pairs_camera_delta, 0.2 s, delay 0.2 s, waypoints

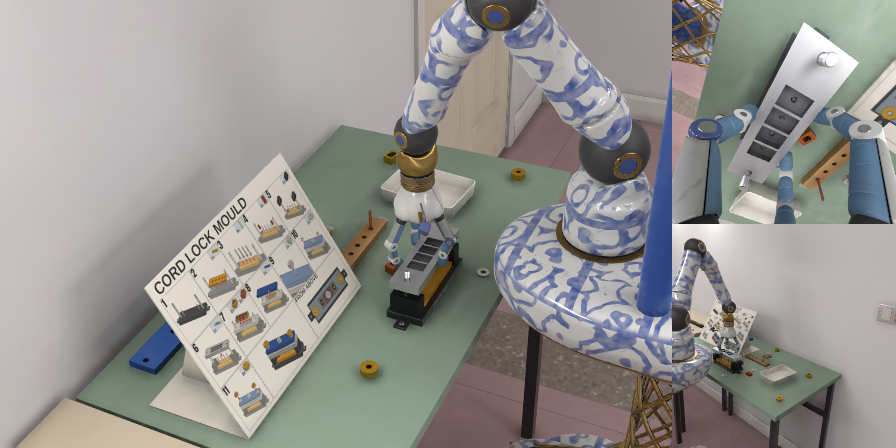R 154 53 1867, 8 82 56, -89 -20 42, 70, tips 0 -42 149, 35 24 147, -37 25 147. Base. Camera 1209, -5 -82 -57

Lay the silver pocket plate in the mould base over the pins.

position x=+1 y=+11 z=+8 rotation rx=+0.3 ry=+0.0 rz=+0.0 grip=-15 thumb thumb_x=+0 thumb_y=+22 thumb_z=-5 index index_x=-10 index_y=-14 index_z=-3 middle middle_x=+9 middle_y=-15 middle_z=-3 | base forward=+0 left=+0 turn_left=+0.0
